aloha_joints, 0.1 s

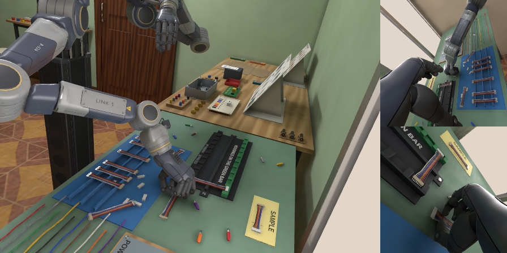R joints 70 66 -117 104 19 -56 58, 468 -279 -1, 1 -19 -98, 100 4 1, 3, tips 18 33 107, 19 58 108, 6 44 67, -10 42 59, -22 41 54. L joints 47 75 -43 144 95 -83 27, 249 40 319, 10 -24 -97, -37 89 -26, 96, tips 15 12 123, 21 -106 124, 4 -106 125, -13 -107 122, -28 -104 102. Torso joints 583. Base. Camera 633 -815 490, -24 87 -44, 94 33 12
[0.815, 1.307, -0.748, 2.514, 1.666, -1.456, 0.470, 1.00, 0.015, 0.012, 0.123, 0.021, -0.106, 0.124, 0.004, -0.106, 0.125, -0.013, -0.107, 0.122, -0.028, -0.104, 0.102, 1.214, 1.149, -2.049, 1.813, 0.329, -0.972, 1.011, 0.03, 0.018, 0.033, 0.107, 0.019, 0.058, 0.108, 0.006, 0.044, 0.067, -0.010, 0.042, 0.059, -0.022, 0.041, 0.054, 0.583, 0.000, 0.000, 0.000]

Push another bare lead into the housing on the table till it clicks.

[0.815, 1.307, -0.748, 2.514, 1.666, -1.456, 0.470, 1.00, 0.015, 0.012, 0.123, 0.021, -0.106, 0.124, 0.004, -0.106, 0.125, -0.013, -0.107, 0.122, -0.028, -0.104, 0.102, 1.189, 1.130, -2.048, 1.821, 0.302, -1.009, 1.054, 0.00, 0.018, 0.035, 0.105, 0.019, 0.054, 0.106, 0.006, 0.044, 0.066, -0.010, 0.042, 0.059, -0.021, 0.041, 0.054, 0.583, 0.000, 0.000, 0.000]
